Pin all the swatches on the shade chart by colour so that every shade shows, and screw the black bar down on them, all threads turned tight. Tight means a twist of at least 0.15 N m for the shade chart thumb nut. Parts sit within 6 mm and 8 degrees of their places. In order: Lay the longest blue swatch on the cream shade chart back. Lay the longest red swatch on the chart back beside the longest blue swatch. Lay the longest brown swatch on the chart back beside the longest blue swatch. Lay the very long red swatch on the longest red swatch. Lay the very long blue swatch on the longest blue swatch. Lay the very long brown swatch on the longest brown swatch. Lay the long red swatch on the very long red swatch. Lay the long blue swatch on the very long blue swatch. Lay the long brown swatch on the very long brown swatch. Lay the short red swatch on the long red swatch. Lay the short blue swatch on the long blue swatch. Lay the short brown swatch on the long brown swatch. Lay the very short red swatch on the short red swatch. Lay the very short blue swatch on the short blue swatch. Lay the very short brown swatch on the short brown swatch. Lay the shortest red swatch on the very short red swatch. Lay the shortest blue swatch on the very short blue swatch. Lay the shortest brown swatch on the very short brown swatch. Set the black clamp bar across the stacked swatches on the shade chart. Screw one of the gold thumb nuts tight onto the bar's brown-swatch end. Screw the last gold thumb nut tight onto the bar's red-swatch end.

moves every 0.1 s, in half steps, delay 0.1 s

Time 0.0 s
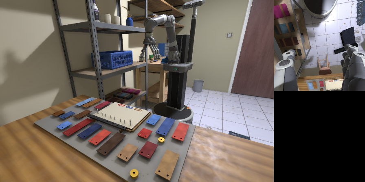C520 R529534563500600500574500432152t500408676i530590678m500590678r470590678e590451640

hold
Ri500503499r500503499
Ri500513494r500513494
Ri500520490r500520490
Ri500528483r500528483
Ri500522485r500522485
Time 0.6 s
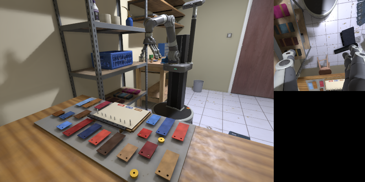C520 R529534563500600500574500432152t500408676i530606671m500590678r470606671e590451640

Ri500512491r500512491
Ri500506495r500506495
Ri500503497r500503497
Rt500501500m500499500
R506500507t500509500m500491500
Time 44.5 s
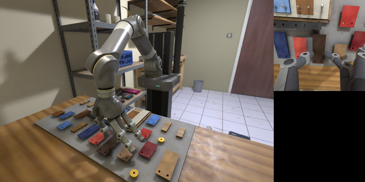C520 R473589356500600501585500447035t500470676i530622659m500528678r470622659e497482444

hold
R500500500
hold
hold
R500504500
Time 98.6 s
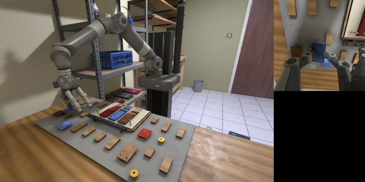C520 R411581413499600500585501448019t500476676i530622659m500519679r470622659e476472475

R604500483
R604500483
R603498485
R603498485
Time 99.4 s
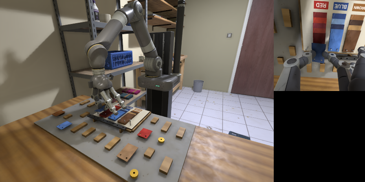C520 R456581406499600500585501448019t500476676i530621660m500519679r470616664e498458478

R566512490
R538516493
R517518497499502497500
R504512500
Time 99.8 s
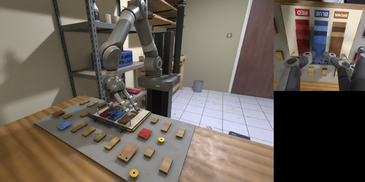C520 R470583404499600500585501448019t500476676i530621660m500519679r470616664e503456477

hold
hold
R500508500503498497500
R500516500506498496500
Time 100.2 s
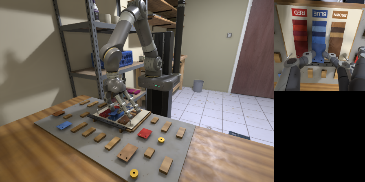C520 R471585404500600500585500447019t500476676i530621660m500519679r470616664e503457476

R498516499505498498500
R500510500
R500508500
R500508500
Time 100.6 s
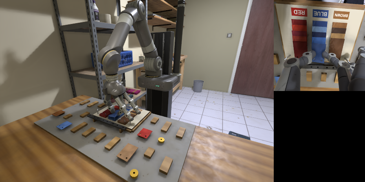C520 R471588404502600503585500448019t500476676i530621660m500519679r470617664e500459474

hold
hold
hold
hold
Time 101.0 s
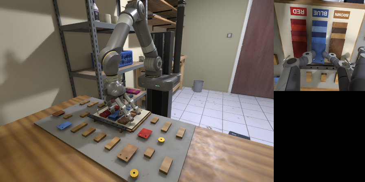C520 R471588404502600503585500448019t500476676i530621660m500519679r470618663e500459473

R499502502
R498502504
hold
hold
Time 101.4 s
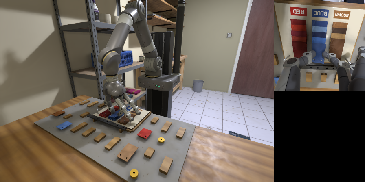C520 R471588404502600503585500448019t500476676i530621660m500519679r470618663e500459474

hold
hold
R499504502r500503498
R499502502t500500499m500500499
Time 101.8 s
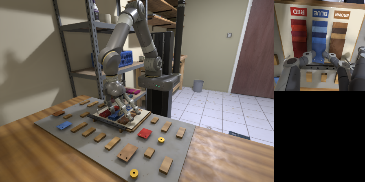C520 R471588404502600503585500448019t500476676i530621660m500519679r470618662e500459474

R499498502t500496500i500502498m500505500r500503498
R500496500t500493500i500504497m500508500
R501492498m500507500r500505496
R502478496
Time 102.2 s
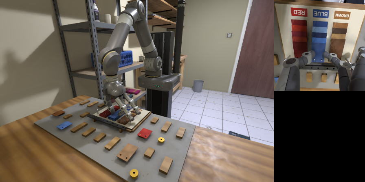C520 R471588404502600503585500448026t500474676i530623659m500523679r470621661e500459474

R504468486
R514472454
R525484421500500500500
R533492403
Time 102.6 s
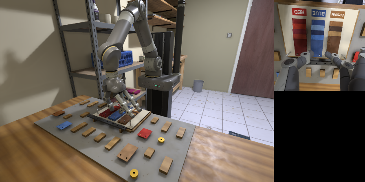C520 R472583399502600503585500448035t500470676i530625657m500528679r470623658e502458473

R534496401497500501500
R534500401
R532502400497502501500
R533500398
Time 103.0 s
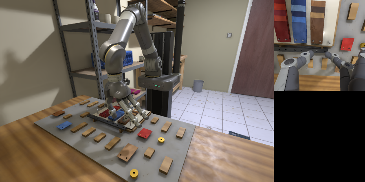C520 R479582378501600503585500448035t500470676i530625657m500528679r470623658e501466460

R533500398497500503500
R532506400
R530514408
R522524427496500500500
